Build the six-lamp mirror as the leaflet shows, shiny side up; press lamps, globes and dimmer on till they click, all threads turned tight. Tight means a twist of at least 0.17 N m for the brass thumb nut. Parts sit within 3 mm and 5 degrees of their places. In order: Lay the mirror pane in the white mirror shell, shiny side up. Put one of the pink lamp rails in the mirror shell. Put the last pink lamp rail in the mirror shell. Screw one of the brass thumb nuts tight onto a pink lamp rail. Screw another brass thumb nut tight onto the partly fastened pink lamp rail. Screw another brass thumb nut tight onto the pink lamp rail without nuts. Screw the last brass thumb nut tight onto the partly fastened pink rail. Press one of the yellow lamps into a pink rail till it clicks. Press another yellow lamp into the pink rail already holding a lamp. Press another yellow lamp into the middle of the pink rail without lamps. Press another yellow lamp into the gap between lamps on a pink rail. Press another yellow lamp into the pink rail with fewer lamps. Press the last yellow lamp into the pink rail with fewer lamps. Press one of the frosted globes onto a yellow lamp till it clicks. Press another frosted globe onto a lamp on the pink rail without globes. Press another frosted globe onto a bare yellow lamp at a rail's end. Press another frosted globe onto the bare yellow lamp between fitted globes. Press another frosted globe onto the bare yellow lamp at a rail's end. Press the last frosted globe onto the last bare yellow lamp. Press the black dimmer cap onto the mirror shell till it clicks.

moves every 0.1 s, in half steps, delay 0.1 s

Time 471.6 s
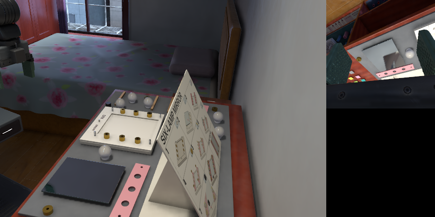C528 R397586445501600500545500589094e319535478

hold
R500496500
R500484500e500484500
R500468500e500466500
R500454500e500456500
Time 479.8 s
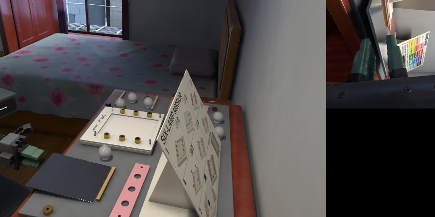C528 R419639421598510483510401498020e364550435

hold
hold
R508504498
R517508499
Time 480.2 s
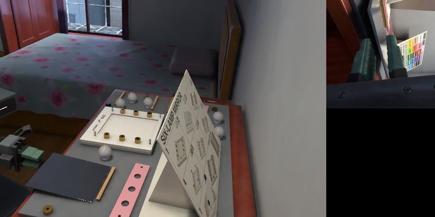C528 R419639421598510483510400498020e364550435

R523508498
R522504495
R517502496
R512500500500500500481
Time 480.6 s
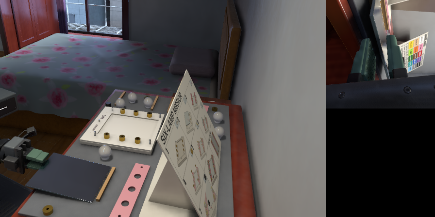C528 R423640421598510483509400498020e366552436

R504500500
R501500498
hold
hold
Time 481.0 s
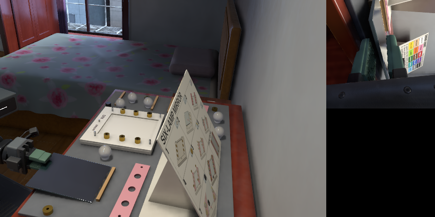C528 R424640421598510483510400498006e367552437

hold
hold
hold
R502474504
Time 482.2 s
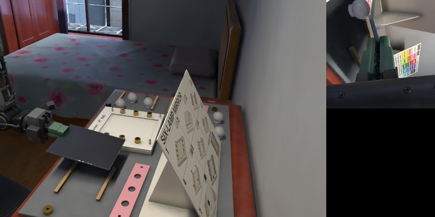C528 R437624446598512482512401497004e368536460

R544498586497498501500
R544498586499498502500
R544500586499498502500
R544500586499498502500
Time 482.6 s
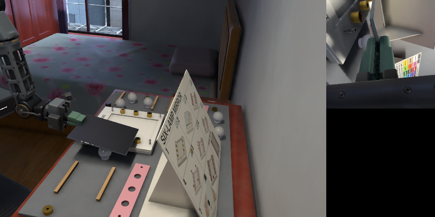C528 R447625464597515483515401497004e372537474

R544498586499498502500
R542498585501500503500
R541500582501500503500
R533500568499498502500
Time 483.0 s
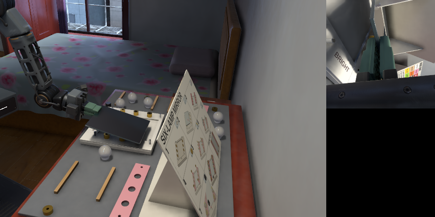C528 R455625480597518482518402496004e373538486

R523498547499498502500
R514496530
R509496520
R504500509
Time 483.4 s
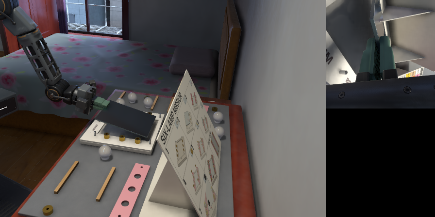C528 R458625488597520483520402497004e373539491

R501498503
R500498500
hold
R500500500
R503510499496500495500
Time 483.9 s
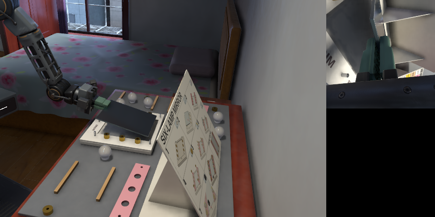C528 R459625488597520483520402497004e374539491

R504520500494498494500
R503524499496498495500
R501518498
R503512499
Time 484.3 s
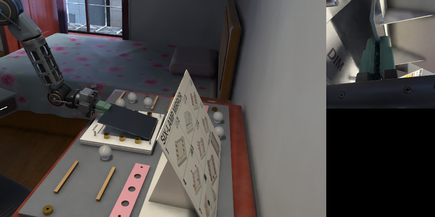C528 R459629488597518484518402499004e377544491

R503510499
R501506503
R501502506
R501500506503500499500
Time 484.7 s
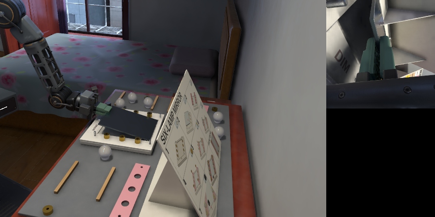C528 R460631489597517483517402499004e378545492

R502500504
R502500501501500498500
R504498498501498498500
hold
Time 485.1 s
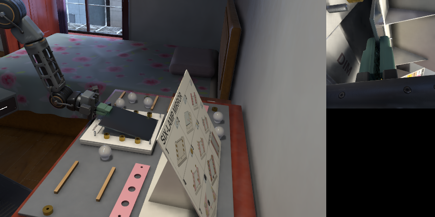C528 R460631488597517484517402497004e378546492

R504496498
R506498499
hold
hold
R506498499500500500530
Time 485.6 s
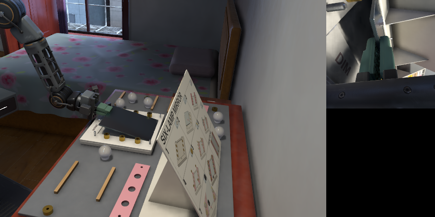C528 R460631488597518483517402497004e378545492

hold
hold
hold
hold
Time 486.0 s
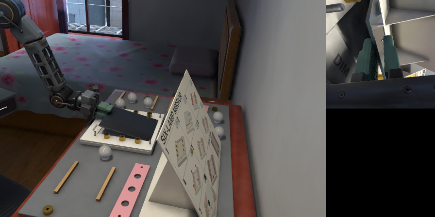C528 R461631488597518483518402497022e378545491

R500500500
hold
hold
R500500500502500508500
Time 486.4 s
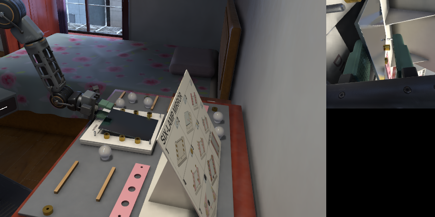C528 R461631488597518483518402497034e378546491

R503504499505500526500
R504506498505502541500
R504506498507502546500
R501508498510500548500
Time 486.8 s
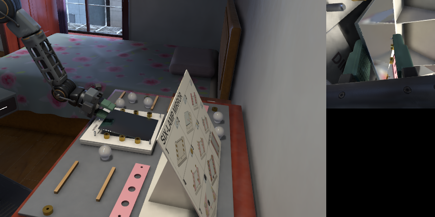C528 R462632488589542484542409493034e374539490

R499508497510500548500
R498506499507500542500
R500504500505500529500
R500502500504500521500
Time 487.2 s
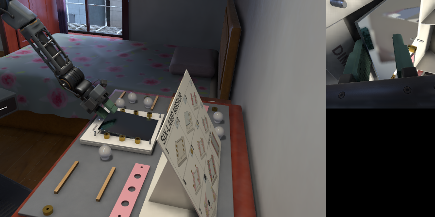C528 R462634488573567487566426488034e371536488

R498502499503500518500
R498504499502500515500
R498504499502500515500
R497504501502500513500
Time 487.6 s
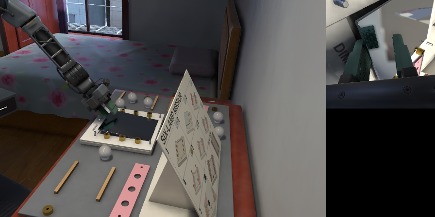C528 R461635488564576489575435487034e371536488

hold
R494502501
R493500500
R490500501
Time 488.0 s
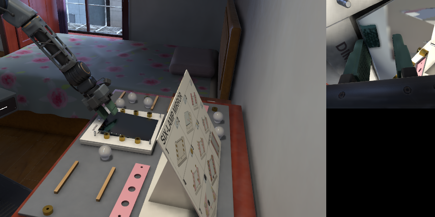C528 R460635488562577489576437487034e371536488

R489498503
R490498501
hold
hold
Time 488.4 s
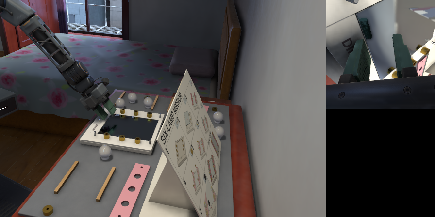C528 R459635489562578489576437487034e370535488

hold
R497486505516490501526
R494474510531480503500
R490472508530480504500
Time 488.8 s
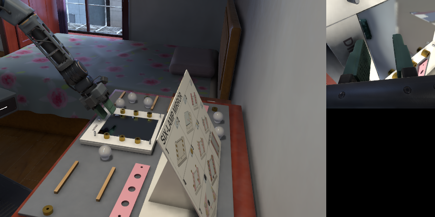C528 R458631490562578505578439485040e369533485

R489482507521486508500
R487486506516488512500
R488484504515486514500
R484480507515482521500
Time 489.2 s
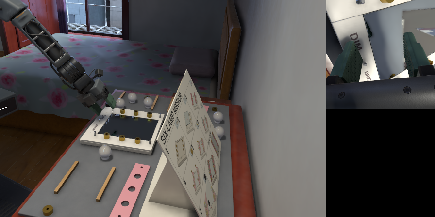C528 R455628491553582521585448487060e366530481

R479478508514480527500
R472476507507480535500
R472476504496482540500
R474476500484486542500
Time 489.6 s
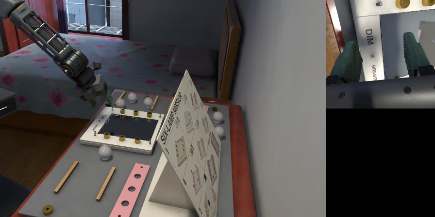C528 R450623492531591528595469497060e366530480

R477476500475488541500
R480476497467492534500
R489480495465498526500
R493484496472500518500
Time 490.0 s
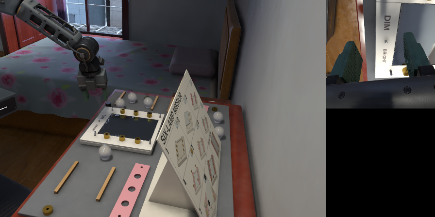C528 R446618491504600506600495505060e368532484

R497490498483500513500
R497494501491498506500
hold
R500500500
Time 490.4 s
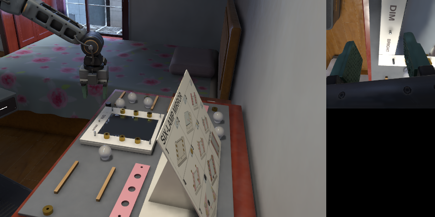C528 R446617491500600500600500506060e369533485

hold
B500500501
B500500506
B500500514
B500500525
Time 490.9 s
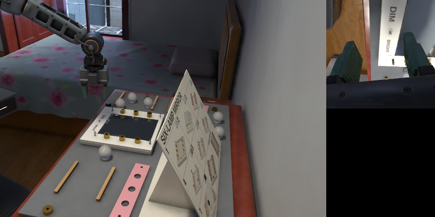C528 R446617493500600500600500508060e369533486

R501500503 B500500535
B500500544
R499500502 B500500553
B500500560
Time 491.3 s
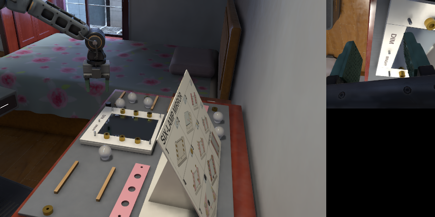C528 R443617515500600500598500522060e368533495

R499500502 B500500566
B500500571
B500500576
B500500580
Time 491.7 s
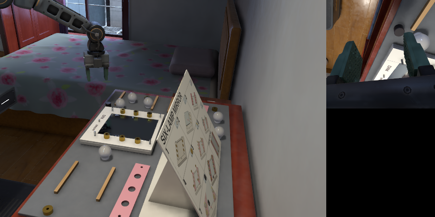C528 R436617541500600500592500540060e365533509

B500500583
B500500584
R499498502 B500500584
B500500582
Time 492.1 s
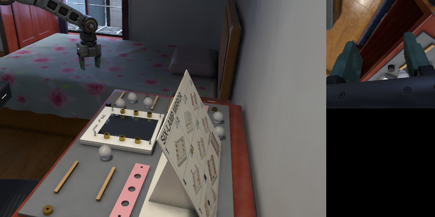C528 R418617573500600500579500561060e358533525

R500500500 B500500580
B500500576
R501500498 B500500571
B500500565
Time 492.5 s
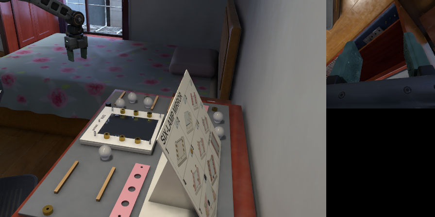C528 R396617598500600500564500577060e348533537

B500500558
B500500551
R501500498 B500500542
B500500533
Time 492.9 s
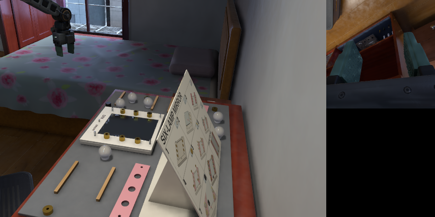C528 R378617611500600500551500586060e340533544

B500500523
R503500499 B500500513
B502500505
B511500502
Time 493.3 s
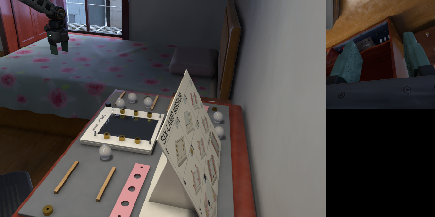C528 R373617615500600500547500588060e337533546

B525500504
B540500507
B551500510
B558501512
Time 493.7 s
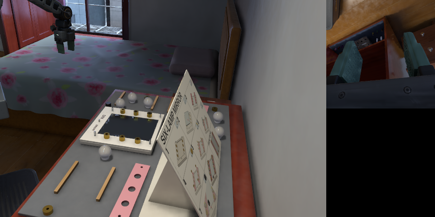C528 R386617626500600500545500589060e349533555

B559501513
B558501512
B552500509
B541500508
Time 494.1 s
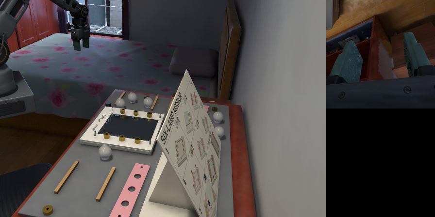C528 R399617640500600500542500591060e367533570

B528500506
B513500503
B504500495
B503500484
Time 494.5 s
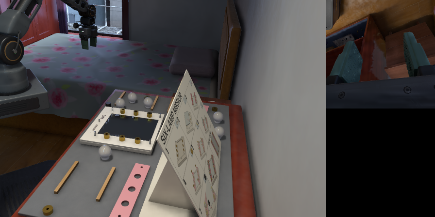C528 R404617645500600500542500591060e373533574

B507500472
R506502499 B511500460
B514499450
B517499441
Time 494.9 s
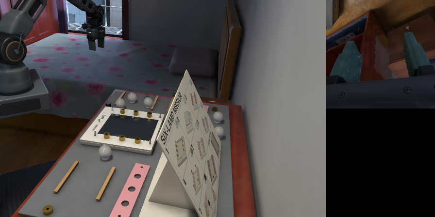C528 R421617639500600500551500586060e383533572

R503500499 B519499434
B520499429
B521498424
R501500498500502500500 B523498420
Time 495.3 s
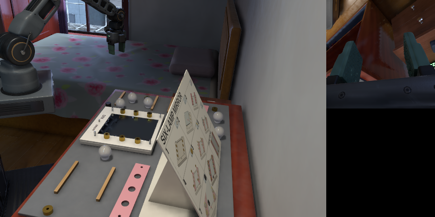C528 R457617620500600500570500571060e401533566

B524498420
B523498422
B522498423
B521498428
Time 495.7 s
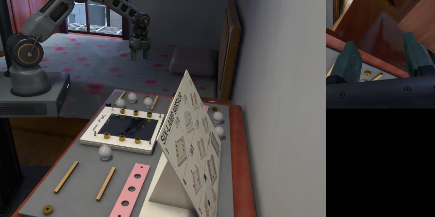C528 R484617597500600500584500555060e421533554

B519499435
R499498502 B517499442
B515499450
B512499460
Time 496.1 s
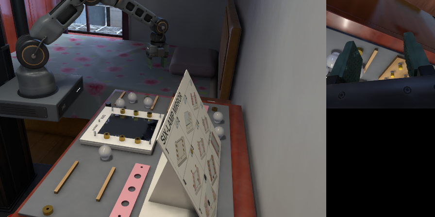C528 R503617574500600500592500539060e433533542

R499500502 B508500472
R496500502500498500500 B505500483
R498500503
hold
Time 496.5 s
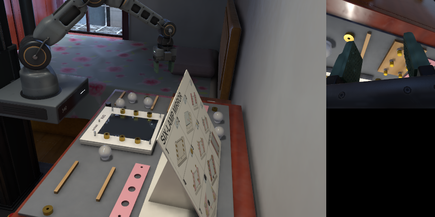C528 R509617566500600500594500535060e437533538

hold
hold
hold
hold
R497502467500504500500
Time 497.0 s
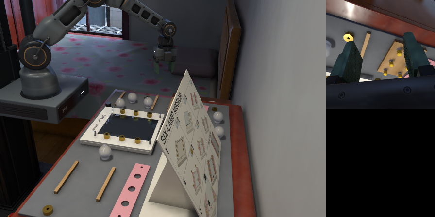C528 R508617566500600500594500535060e437533539

R491506431500506500500
R486508400500510500500
R484510385500512500500
R483512375500512500500
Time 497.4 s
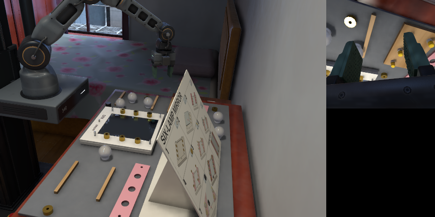C528 R506619547500600500596500529060e434528530

R483512372500512500500
R484510373500512500500
R484510373499512502500
R484512373499514502500
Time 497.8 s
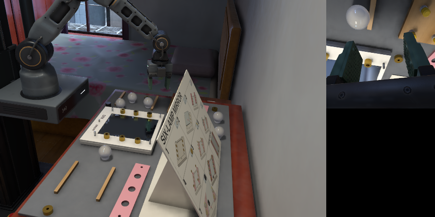C528 R503621520500600501598500520060e432525519

R483512375498514499500
R484512373498512499500
R484512373500512500500
R484514373499512502500
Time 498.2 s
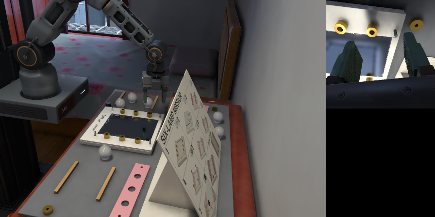C528 R499624493500600501599500510060e432526508

R484512373497512501500
R486512374498512499500
R487512372500514500500
R484512373500514500500
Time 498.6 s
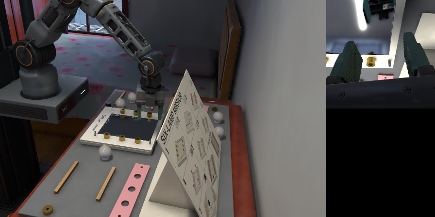C528 R496627466500600501600500501060e433530495

R484512373498512499500
R486512374497512501500
R486512374499512502500
R486512374500512500500
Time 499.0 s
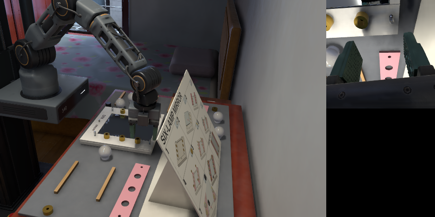C528 R492629436500600501600500491060e433538482

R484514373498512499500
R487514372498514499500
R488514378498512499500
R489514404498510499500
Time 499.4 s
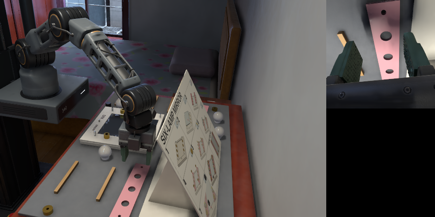C528 R489632410500600501598500482060e434553468

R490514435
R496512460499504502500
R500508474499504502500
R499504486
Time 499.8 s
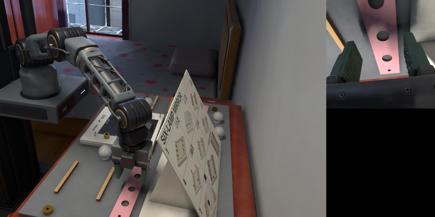C528 R488634402499600500598501479060e434563463

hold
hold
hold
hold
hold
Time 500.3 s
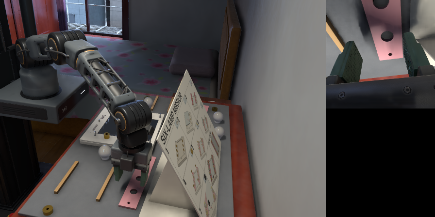C528 R488634401500600500598500478060e434563462

R510498522500500500494
R519496542
R521496546500498500500
R516500538
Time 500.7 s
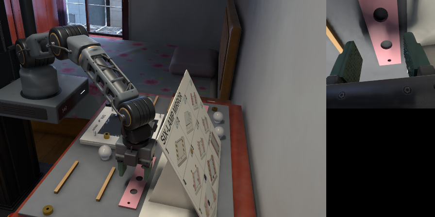C528 R492634409500600500598500479055e435559466

R511502528
R507502519
R505500508
hold
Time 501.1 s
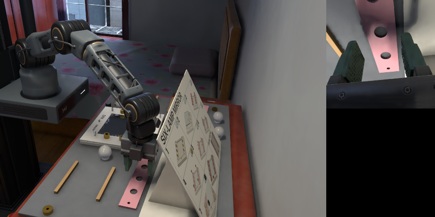C528 R493634412500600500598500479054e436557468

hold
hold
R499518502
R499536502
R500544500501500498500
